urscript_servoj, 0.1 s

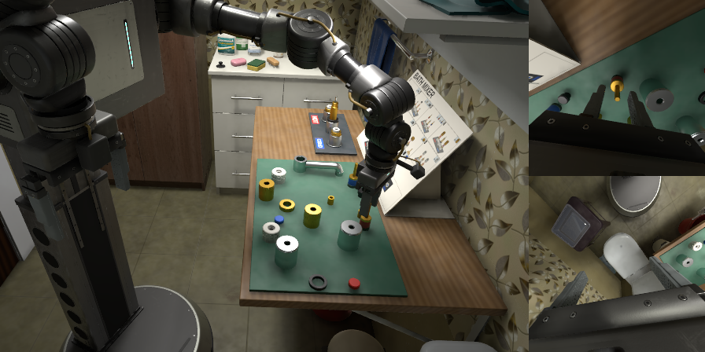R joints 142 38 -124 143 -59 25 -170, 350 -260 1210, 0 0 -100, 0 100 0, 110. L joints 87 13 -116 44 -69 17 -68, 664 253 958, 0 0 -100, -23 -97 0, 41. Torso joints 861. Base. Camera 740 -531 1561, -34 74 -58, 90 44 4
servoj([2.4829, 0.6710, -2.1683, 2.5041, -1.0382, 0.4322, -2.9744]) # right
rq_move(0) # right
servoj([1.5184, 0.2215, -2.0272, 0.7685, -1.1965, 0.2955, -1.1831]) # left
rq_move(161) # left
set_torso([0.861])
set_base([0.000, 0.000, 0.0000])

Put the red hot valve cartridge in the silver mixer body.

servoj([2.4836, 0.6712, -2.1679, 2.5057, -1.0378, 0.4323, -2.9729]) # right
servoj([1.4723, 0.2009, -2.0440, 0.7158, -1.1572, 0.2969, -1.1970]) # left
set_base([0.000, 0.000, 0.0004])
